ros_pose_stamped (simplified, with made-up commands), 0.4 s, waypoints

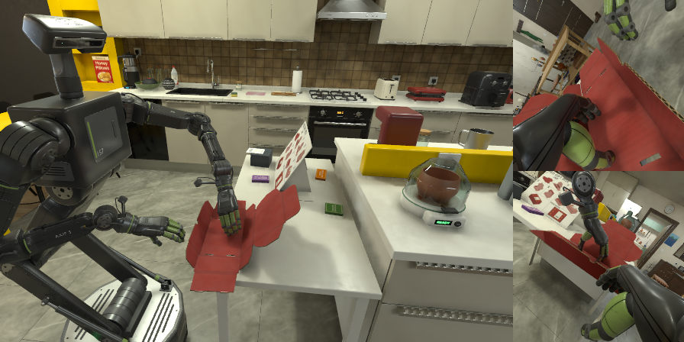R 293 -71 770, 33 25 -91, 90 19 38, 70, tips 15 4 125, 21 89 126, 4 89 126, -13 92 122, -28 92 108. L 488 34 758, 27 0 -96, -8 100 -2, 65, tips 15 -7 124, 21 -87 126, 4 -87 125, -12 -88 122, -28 -89 109. Base. Camera 630 -803 1394, -5 90 -43, 100 7 2
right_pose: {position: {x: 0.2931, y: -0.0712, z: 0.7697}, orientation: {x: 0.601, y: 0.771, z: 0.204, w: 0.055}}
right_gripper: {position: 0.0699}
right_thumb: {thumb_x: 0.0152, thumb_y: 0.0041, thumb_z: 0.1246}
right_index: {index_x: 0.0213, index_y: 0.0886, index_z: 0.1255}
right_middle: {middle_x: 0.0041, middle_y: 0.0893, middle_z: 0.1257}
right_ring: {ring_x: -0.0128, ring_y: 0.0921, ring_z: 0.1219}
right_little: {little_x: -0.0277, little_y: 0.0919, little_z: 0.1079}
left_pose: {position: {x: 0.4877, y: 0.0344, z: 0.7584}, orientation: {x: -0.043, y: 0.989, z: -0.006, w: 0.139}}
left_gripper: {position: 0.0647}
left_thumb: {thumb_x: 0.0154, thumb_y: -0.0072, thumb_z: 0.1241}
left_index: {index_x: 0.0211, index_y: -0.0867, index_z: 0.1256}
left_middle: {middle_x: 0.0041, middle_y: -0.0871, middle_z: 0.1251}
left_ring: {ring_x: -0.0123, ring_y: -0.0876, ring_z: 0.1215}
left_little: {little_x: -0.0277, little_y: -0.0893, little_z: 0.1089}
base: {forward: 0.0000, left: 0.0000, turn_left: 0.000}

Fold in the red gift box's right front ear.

right_pose: {position: {x: 0.2982, y: -0.0991, z: 0.7899}, orientation: {x: 0.651, y: 0.728, z: 0.198, w: -0.086}}
right_gripper: {position: 0.0512}
right_thumb: {thumb_x: 0.0152, thumb_y: 0.0130, thumb_z: 0.1244}
right_index: {index_x: 0.0213, index_y: 0.0802, index_z: 0.1256}
right_middle: {middle_x: 0.0041, middle_y: 0.0798, middle_z: 0.1254}
right_ring: {ring_x: -0.0127, ring_y: 0.0812, ring_z: 0.1218}
right_little: {little_x: -0.0277, little_y: 0.0823, little_z: 0.1097}
left_pose: {position: {x: 0.4827, y: 0.0362, z: 0.7418}, orientation: {x: -0.035, y: 0.991, z: 0.004, w: 0.132}}
left_gripper: {position: 0.0660}
left_thumb: {thumb_x: 0.0131, thumb_y: -0.0078, thumb_z: 0.1250}
left_index: {index_x: 0.0259, index_y: -0.0909, index_z: 0.1249}
left_middle: {middle_x: 0.0040, middle_y: -0.0875, middle_z: 0.1255}
left_ring: {ring_x: -0.0123, ring_y: -0.0882, ring_z: 0.1215}
base: {forward: 0.0000, left: 0.0001, turn_left: 0.000}
